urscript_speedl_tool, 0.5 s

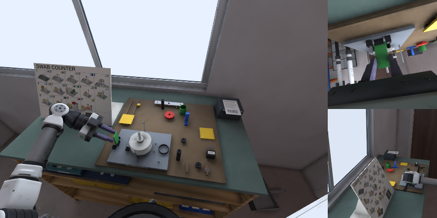R -225 516 370, 84 53 -12, 13 0 99, 31. Base. Head -20 43. Camera 595, 0 69 73, 100 0 0

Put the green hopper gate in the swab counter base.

speedl(in_tool([0.016, 0.000, 0.004, 0.01, -0.08, -0.01]), a=5)
rq_move(253)
set_base([0.000, 0.000, 0.000])
set_head([0.00, 0.00])
